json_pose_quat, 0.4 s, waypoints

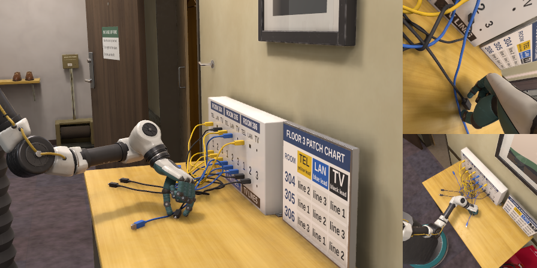R 422 -486 17, -31 -19 -93, 51 -86 1, 16, tips 14 25 124, 15 69 125, 7 44 74, -10 41 66, -22 39 60. Base. Camera -504 -1539 496, 68 71 -19, 72 -70 -2
{"arm": {"position": [0.422, -0.486, 0.017], "rotation": [0.052, 0.949, 0.257, -0.175], "gripper": 0.016, "thumb": [0.014, 0.025, 0.124], "index": [0.015, 0.069, 0.125], "middle": [0.007, 0.044, 0.074], "ring": [-0.010, 0.041, 0.066], "little": [-0.022, 0.039, 0.060]}, "base": [0.000, 0.000, 0.000]}

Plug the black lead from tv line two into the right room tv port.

{"arm": {"position": [0.420, -0.486, 0.014], "rotation": [0.052, 0.949, 0.256, -0.176], "gripper": 0.001, "thumb": [0.015, 0.034, 0.124], "index": [0.016, 0.059, 0.125], "middle": [0.007, 0.044, 0.075], "ring": [-0.010, 0.041, 0.065], "little": [-0.022, 0.039, 0.059]}}
